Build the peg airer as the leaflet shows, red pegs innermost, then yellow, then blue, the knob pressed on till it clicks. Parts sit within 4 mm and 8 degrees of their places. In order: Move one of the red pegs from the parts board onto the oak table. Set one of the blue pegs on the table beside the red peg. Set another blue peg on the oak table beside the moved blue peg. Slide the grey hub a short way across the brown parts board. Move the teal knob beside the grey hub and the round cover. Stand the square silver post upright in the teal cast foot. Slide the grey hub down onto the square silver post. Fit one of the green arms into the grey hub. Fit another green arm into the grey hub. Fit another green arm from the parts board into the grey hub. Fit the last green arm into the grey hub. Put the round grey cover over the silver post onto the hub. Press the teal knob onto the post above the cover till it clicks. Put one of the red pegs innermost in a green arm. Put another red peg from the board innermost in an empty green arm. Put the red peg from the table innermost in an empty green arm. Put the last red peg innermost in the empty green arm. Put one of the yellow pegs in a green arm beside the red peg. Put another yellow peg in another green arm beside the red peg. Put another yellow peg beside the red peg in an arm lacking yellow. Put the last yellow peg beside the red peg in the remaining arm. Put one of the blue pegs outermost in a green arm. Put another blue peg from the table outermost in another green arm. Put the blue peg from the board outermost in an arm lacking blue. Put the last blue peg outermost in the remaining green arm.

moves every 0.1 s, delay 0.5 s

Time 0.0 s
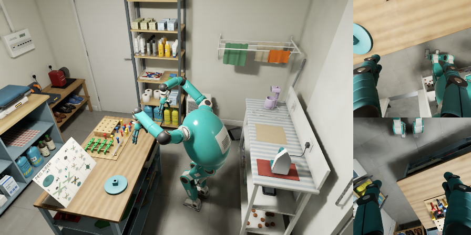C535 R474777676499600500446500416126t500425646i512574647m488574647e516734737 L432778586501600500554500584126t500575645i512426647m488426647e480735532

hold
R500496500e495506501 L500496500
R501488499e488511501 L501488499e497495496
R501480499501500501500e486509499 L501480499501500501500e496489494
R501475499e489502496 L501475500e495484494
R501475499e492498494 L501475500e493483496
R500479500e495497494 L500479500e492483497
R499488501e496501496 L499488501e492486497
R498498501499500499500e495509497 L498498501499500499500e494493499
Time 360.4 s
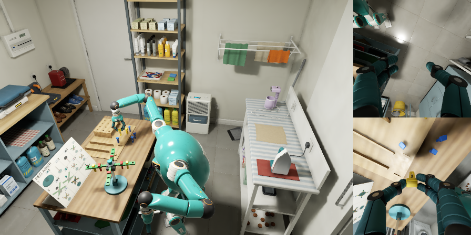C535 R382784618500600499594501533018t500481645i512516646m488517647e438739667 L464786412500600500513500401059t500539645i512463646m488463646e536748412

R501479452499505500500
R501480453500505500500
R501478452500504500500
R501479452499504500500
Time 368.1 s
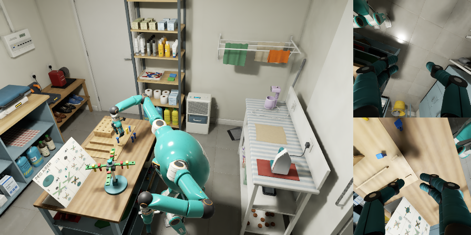C535 R382789611499600498572500431032t500475645i512524647m488524647e434739665 L464786412500600500513500401059t500539645i512463646m488463646e536748412

R499521552501521499500
R499519551501521500500
R498518549501521500500e509502502
R498518547501520500500e506504502
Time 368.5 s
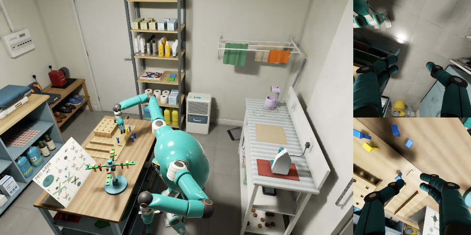C535 R382798633499600499547499412032t500475645i512524647m488524647e447741671 L464786412500600500513500401059t500539645i512463646m488463646e536748412

R499514535501515500500e503502501
R500506517e501499500
hold
hold
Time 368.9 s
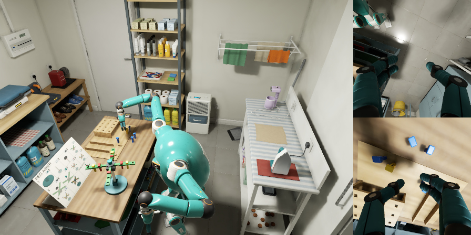C535 R382806655499600499517499401032t500475645i512524647m488524647e454741672 L464786412500600500513500401059t500539645i512463646m488463646e536748412

hold
hold
hold
hold
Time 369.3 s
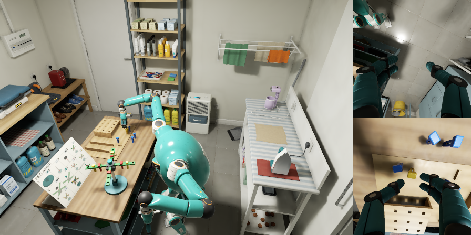C535 R381812670500600500495500400032t500475645i512524647m488524647e455742673 L464786413500600500513500401059t500539645i512463646m488463646e536748412

R500510500499502500500
R500520501499504500500
R501521501
R501516500
R500511500
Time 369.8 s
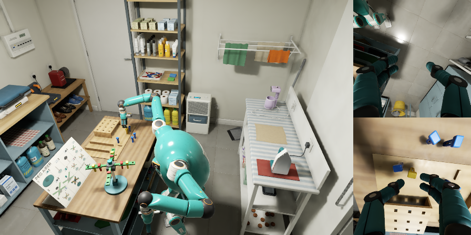C535 R381812669499600500496500400032t500475645i512524647m488524647e455742673 L464786412500600500513500401059t500539645i512463646m488463646e536748412

R500509500
R500505500
R500502500
hold
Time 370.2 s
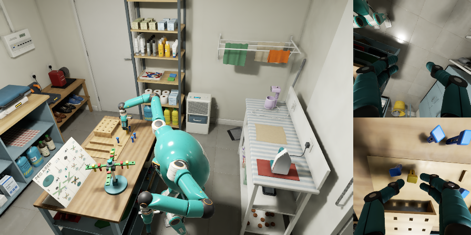C535 R381819669500600500492499400032t500475645i512524647m488524647e454742672 L464786413500600500513500401059t500539645i512463646m488463646e536748412

hold
hold
Rt500504500i500495500m500495500
hold
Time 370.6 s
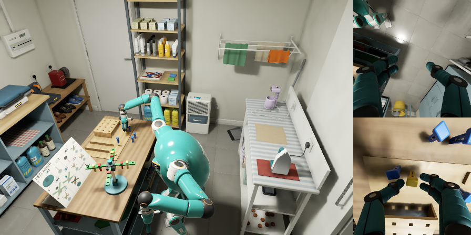C535 R381822669499600500492500400032t500475645i512524647m488524647e453742672 L464786412500600500513500401059t500539645i512463646m488463646e536748412

R500501500t500504500i500495500m500495500
Rt500504500i500495500m500495500
Rt500504500i500496500
Rt500503499i500497499m500497499
Rt500507498i500495498m500494498
Rt500511496i500492497m500490496
hold
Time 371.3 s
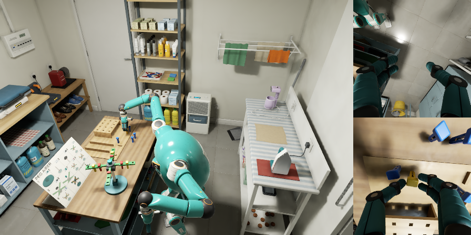C535 R381822669499600500492500400024t500479645i512520647m488519647e453742672 L464786412500600500513500401059t500539645i512463646m488463646e536748412

Rt500511496m500488496
Rt500510496i500497499
Rt500509497i500498500
Rm500489497
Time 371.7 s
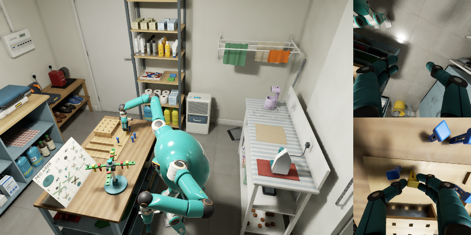C535 R381822669499600500492500400018t500481645i512516646m488517647e453742672 L464786412500600500513500401059t500539645i512463646m488463646e536748412

Rt500508497
Ri500498500m500490497
Rt500507498i500499500m500491497
R500487500t500506498m500492497
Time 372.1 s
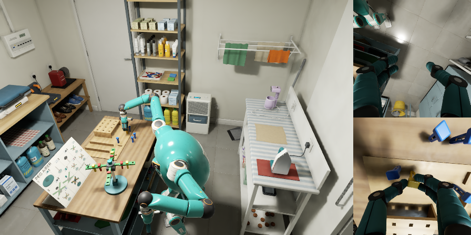C535 R381822669499600500492500400015t500483645i512512645m488517647e453742672 L464786412500600500513500401059t500539645i512463646m488463646e536748412

R500465500t500505498i500500499
R500450497500499500500i500501500m500493498e510501502
R500447492500498500500t500504499
R500454480500494500500t500505498m500491497
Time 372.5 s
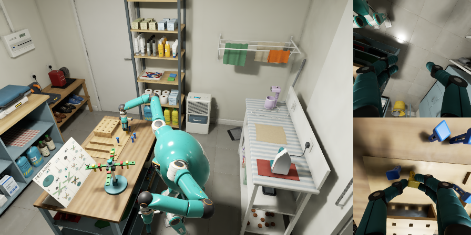C535 R381822669499600500492500400015t500483645i512513646m488518647e453742672 L464786412500600500513500401059t500539645i512463646m488463646e536748412

R502464466500489499500i500499500
R503473455500485499500t500506498m500490497
R503480449500483500500
R502484447500483500500
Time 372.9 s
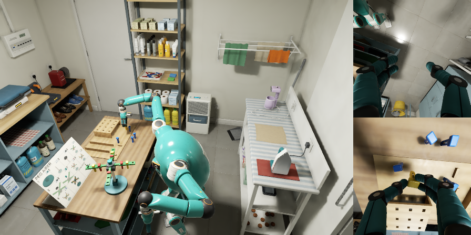C535 R381807668499600499493499400016t500483645i512513646m488518647e456742673 L464786412500600500513500401059t500539645i512463646m488463646e536748412

R502484447500483499500
R503484448500483499500m500492497
R503484448500483499500
R503484447499482499500t500505498i500501500
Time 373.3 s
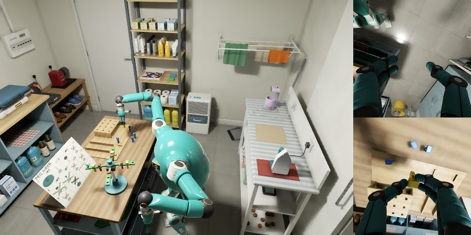C535 R382792653499600500511500401015t500483645i512513646m488517647e455741672 L464786412500600500513500401059t500539645i512463646m488463646e536748412

R503484447499482499500
R503485448500483500500m500491497
R503484447500483500500t500506498
R503484448500483499500i500499500m500490496e465489474
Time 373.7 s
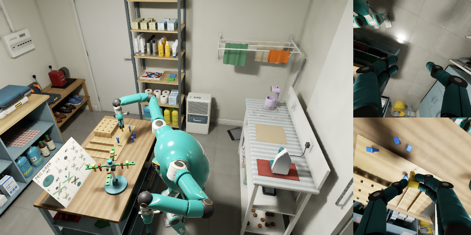C535 R383785631499600501536501407015t500483645i512513646m488517647e447740670 L464786412500600500513500401059t500539645i512463646m488463646e536748412

R503484448500483499500t500507498
R503483447500483500500
R503484447499483499500
R502485448499483499500m500491497
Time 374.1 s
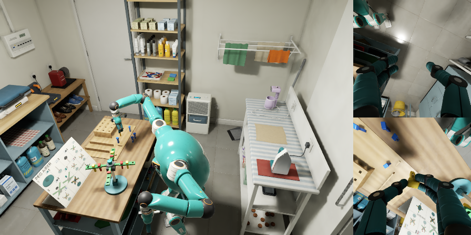C535 R384778608500600501559501419016t500483645i512514646m488517647e433738664 L464786412500600500513500401059t500539645i512463646m488463646e536748412

R503485449500483500500t500506498
R503484447500483500500m500492497
R503484447500483500500i500501500
R503484448500483500500
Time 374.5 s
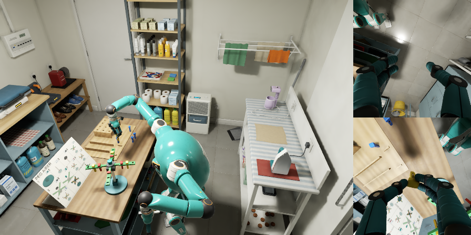C535 R386771585500600502577501437015t500483645i512513646m488517647e417733652 L464786412500600500513500401059t500539645i512463646m488463646e536748412

R503484448500483500500m500491497e490483451
R503484448499483500500e497479452
R504484447499483500500e502478451
R503486448500483500500i500499501m500490497e504482449
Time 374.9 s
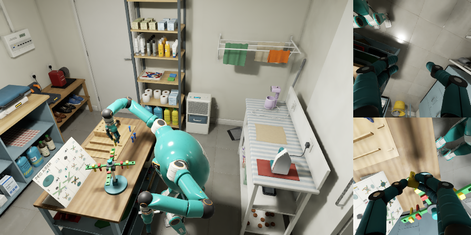C535 R386764562501600502591500458015t500483645i512513646m488517647e404728633 L464786412500600500513500401059t500539645i512463646m488463646e536748412

R503484448500483500500e506486447
R503484448500483500500e511486446
R503484448500483500500e515489445
R503484448499482500500t500505498i500501499m500492497e517494443
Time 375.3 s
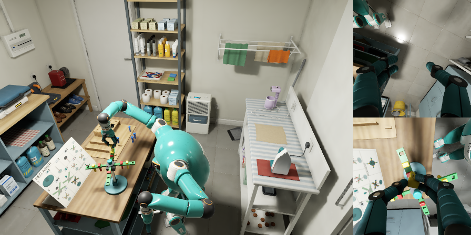C535 R388757540500600502599500483016t500483645i512514646m488518647e399722611 L464786412500600500513500401059t500539645i512463646m488463646e536748412

R503488447499483500500t500504499i500502500
R503501452500485501500m500493498
R503522463500488501500
R501539478499492500500t500505498i500500501m500491497
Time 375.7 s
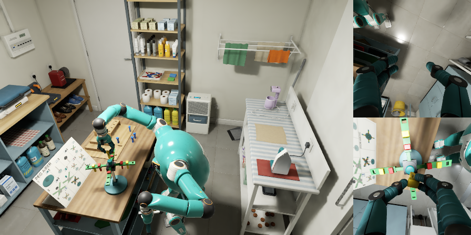C535 R389750517501600503600499509015t500483645i512513647m488517647e402715588 L464786412500600500513500401059t500539645i512463646m488463646e536748412

R499546492i500499500
R499537499m500492497
R500518501t500504499i500500499m500493498
R501504500
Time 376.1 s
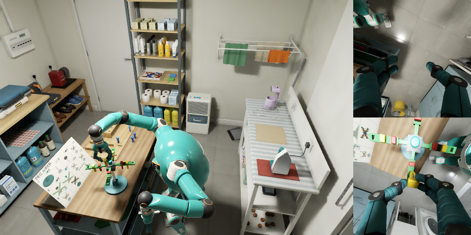C535 R390749496500600504595499532016t500482645i512514646m488517647e409715563 L464786412500600500513500401059t500539645i512463646m488463646e536748412

Rm500492498
Rt500505498m500491497
Rt500506498
hold
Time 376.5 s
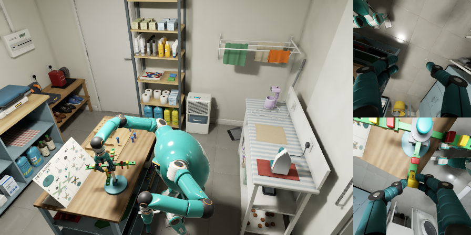C535 R390765492500600503593499537016t500482645i512514647m488517647e405722561 L464786413500600500513500401059t500539645i512463646m488463646e536748412

hold
R499501500500498500500
R498502500499496499500
R498503500498495498500
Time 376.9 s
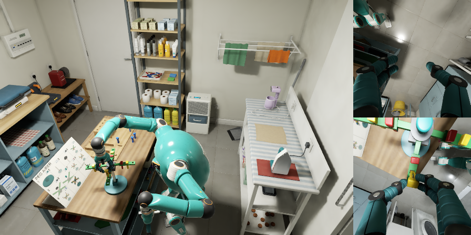C535 R390765492500600503593499537016t500482645i512514646m488517647e404723562 L464786412500600500513500401059t500539645i512463646m488463646e536748412

R498503501498496498500
R499504501
R500505500
R500506499500499500500
R500505500
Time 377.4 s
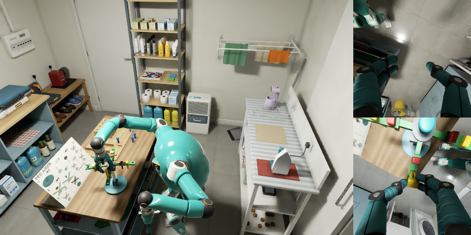C535 R389766492501600502592499540016t500482645i512514646m488517647e404723562 L464786412500600500513500401059t500539645i512463646m488463646e536748412

R500504500
hold
R500501500
hold
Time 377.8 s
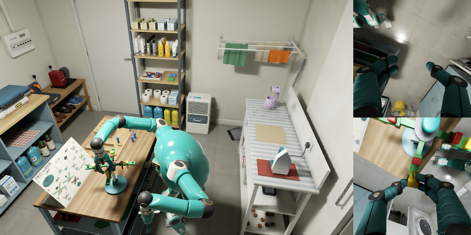C535 R389768492502600500590498543016t500482645i512514646m488517647e403724564 L464786412500600500513500401059t500539645i512463646m488463646e536748412

hold
hold
hold
R500507501
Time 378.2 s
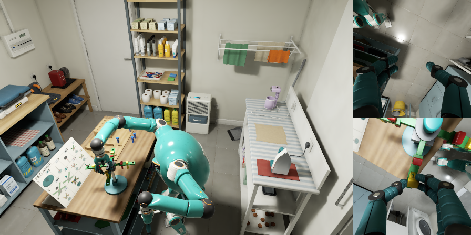C535 R389769492502600500590498543016t500482645i512514646m488517647e402725564 L464786412500600500513500401059t500539645i512463646m488463646e536748412

R500514501
R500516501
R501515500
R501515501
R500515501
R500512501
R500508500
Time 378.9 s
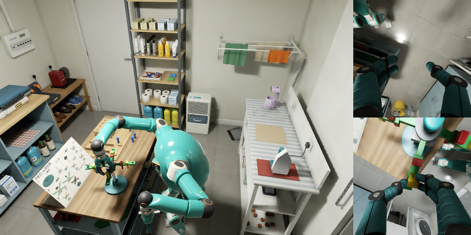C535 R389772492502600501590498543016t500482645i512514646m488517647e401726564 L464786412500600500513500401059t500539645i512463646m488463646e536748412

R500504500
R500502500
hold
hold
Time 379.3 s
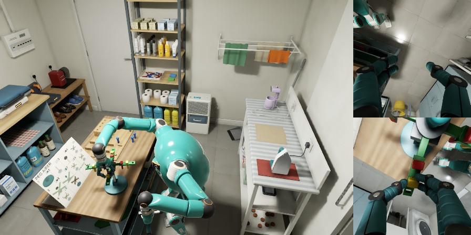C535 R389779493502600500590498543016t500482645i512514646m488517647e399729566 L464786412500600500513500401059t500539645i512463646m488463646e536748412

hold
Rt500503499m500495499
Rt500501500m500499500
Rt500498500i500502500m500502500
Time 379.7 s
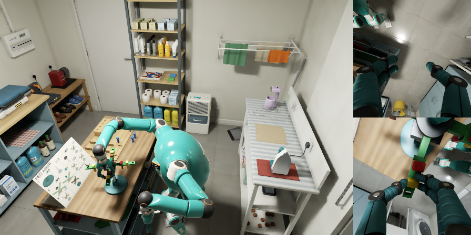C535 R389781493502600500590498543016t500482645i512514646m488517647e399730566 L464786412500600500513500401059t500539645i512463646m488463646e536748412

Rt500497500i500503500m500503500
Rt500496499i500505500m500504499
Rt500494500i500510501m500507500
Ri500511501m500505500
Ri500511502
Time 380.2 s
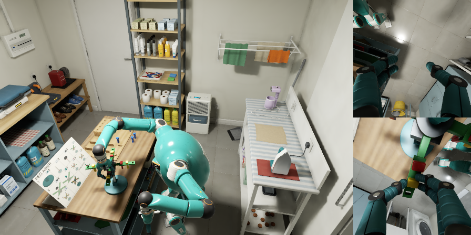C535 R389781493502600500590498543017t500482646i512514646m488518647e399730566 L464786412500600500513500401059t500539645i512463646m488463646e536748412

Rt500498500i500509501
Ri500508502
hold
hold
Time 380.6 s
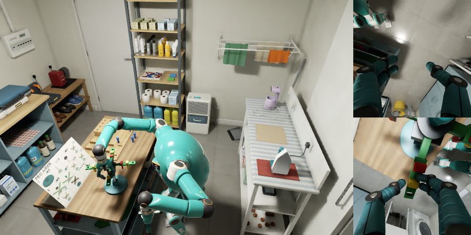C535 R389781493502600500590498543027t500477645i512519645m488523647e399730566 L464786412500600500513500401059t500539645i512463646m488463646e536748412

hold
R500500500i500498500
R500487500i500495499
R500465499
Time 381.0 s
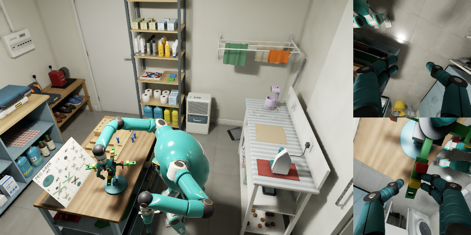C535 R389781493502600500590498543035t500474645i512527646m488525647e399730566 L464786412500600500513500401059t500539645i512463646m488463646e536748412

R500449500
R501446501
R501454512
R501469528
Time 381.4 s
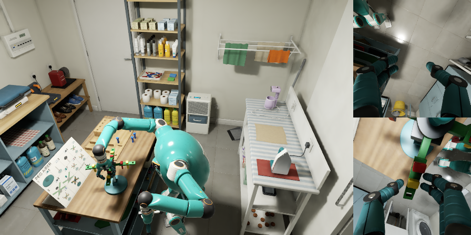C535 R389780493502600501590498543036t500474645i512530647m488525647e399730566 L464786412500600500513500401059t500539645i512463646m488463646e536748412

R501488543500499500500
R502507550
R503518551500499499500
R503520550e490504554
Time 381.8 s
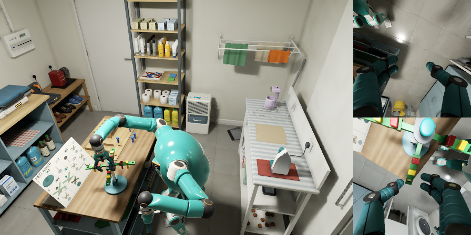C535 R390760493502600500590498543034t500474645i512526647m488525647e404722563 L464786412500600500513500401059t500539645i512463646m488463646e536748412

R503520551501499500500
R504519551501498500500
R504520550
R503520550500499499500
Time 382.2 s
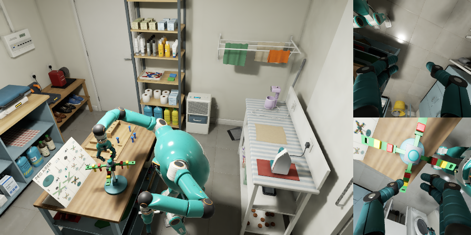C535 R391757512502600500590499544034t500474645i512526647m488525647e401718580 L464786413500600500513500401059t500539645i512463646m488463646e536748412

R503520550500499500500
R503519551
R503519551501498499500
R503520550
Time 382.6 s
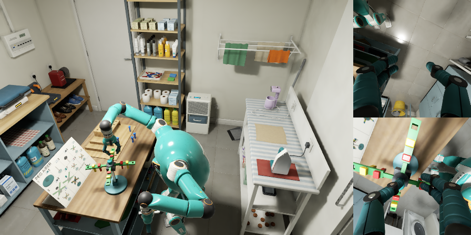C535 R392766534501600500589499546034t500474645i512526647m488525647e398721604 L464786412500600500513500401059t500539645i512463646m488463646e536748412

R503520550500499500500e526511547
R503520550500499500500
R504519551500499500500
R503520550501499500500
